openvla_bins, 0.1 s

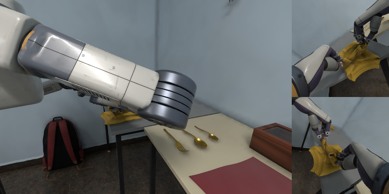R -148 62 746, 2 72 69, 24 -67 70, 0, tips 16 37 125, 22 52 126, 2 52 126, -13 46 122, -28 49 110. L -230 31 837, 44 85 30, -86 49 -13, 0, tips 14 -44 124, 19 -56 127, 5 -49 126, -13 -47 122, -28 -48 109. Camera 1142, 0 -95 -31

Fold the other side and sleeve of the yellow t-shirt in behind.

127 132 129 128 128 128 0 128 128 128 128 128 128 128 128 128 128 128 128 128 128 128 126 132 128 128 128 128 1 128 128 128 128 128 128 128 128 128 128 128 128 128 128 128
